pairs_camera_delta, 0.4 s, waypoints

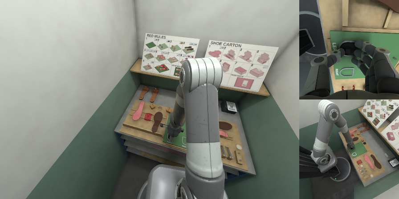R 178 289 904, 3 62 78, 30 -75 59, 27, tips 0 -25 176, 30 25 179, 0 25 178, -30 19 177. Base. Camera 1710, 0 -68 -73

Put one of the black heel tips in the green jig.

position x=-1 y=+4 z=+1 rotation rx=-1.8 ry=-0.6 rz=+0.6 grip=-15 thumb thumb_x=+0 thumb_y=+9 thumb_z=-3 index index_x=+0 index_y=-5 index_z=-1 middle middle_x=+0 middle_y=-7 middle_z=-1 ring ring_x=+0 ring_y=+0 ring_z=+0 | base forward=+0 left=+0 turn_left=+0.0
